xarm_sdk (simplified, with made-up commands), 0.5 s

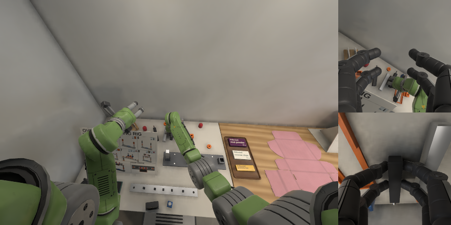R 569 10 820, 22 -1 -98, 3 100 0, 16, tips 18 -15 146, 18 17 146, -18 16 146, -18 -16 146. L 455 198 1196, 87 0 -50, 30 -81 51, 44, tips 19 30 146, 18 -30 147, -18 -31 146, -18 31 146. Base. Camera 109 6 1615, 63 4 -77, 7 -100 0
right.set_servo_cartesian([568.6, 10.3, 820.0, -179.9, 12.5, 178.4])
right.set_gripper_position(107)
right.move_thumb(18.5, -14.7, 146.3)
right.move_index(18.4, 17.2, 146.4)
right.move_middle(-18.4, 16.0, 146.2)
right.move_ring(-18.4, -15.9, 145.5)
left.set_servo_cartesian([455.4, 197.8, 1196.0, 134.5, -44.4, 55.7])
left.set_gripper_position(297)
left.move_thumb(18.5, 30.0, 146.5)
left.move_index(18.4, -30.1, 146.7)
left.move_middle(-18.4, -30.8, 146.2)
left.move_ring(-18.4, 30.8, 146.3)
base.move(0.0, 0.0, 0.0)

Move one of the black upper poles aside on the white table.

right.set_servo_cartesian([568.8, 9.8, 850.4, -179.9, 12.6, 178.4])
right.set_gripper_position(4)
right.move_thumb(18.5, 7.8, 134.9)
right.move_index(18.4, -15.8, 128.9)
right.move_middle(-18.4, -15.5, 129.2)
right.move_ring(-18.4, 14.2, 129.5)
left.set_servo_cartesian([455.5, 197.9, 1195.9, 134.4, -44.4, 55.8])
left.set_gripper_position(298)
left.move_thumb(18.5, 30.1, 146.5)
left.move_index(18.4, -30.2, 146.7)
left.move_middle(-18.4, -30.9, 146.2)
left.move_ring(-18.4, 30.9, 146.2)
base.move(0.2, 0.1, 0.0)
